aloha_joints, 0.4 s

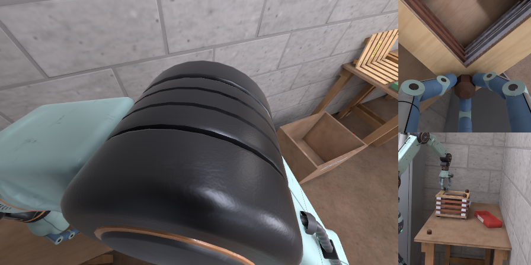R joints -68 27 92 -10 58 -133, 192 487 187, 0 1 -100, -90 -44 0, 26, tips 0 -21 147, 18 11 147, -18 11 147. Torso joints 242. Base. Head -13 53. Camera 47 194 681, 59 -13 -80, -22 -98 0
[-1.186, 0.463, 1.601, -0.177, 1.017, -2.327, 0.19, 0.000, -0.021, 0.147, 0.018, 0.011, 0.147, -0.018, 0.011, 0.147, 0.242, 0.000, 0.000, 0.000, -0.218, 0.921]

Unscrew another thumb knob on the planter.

[-1.187, 0.460, 1.600, -0.178, 1.020, -2.180, 0.30, 0.000, -0.029, 0.146, 0.026, 0.015, 0.146, -0.026, 0.016, 0.146, 0.242, 0.000, 0.000, 0.000, -0.219, 0.920]
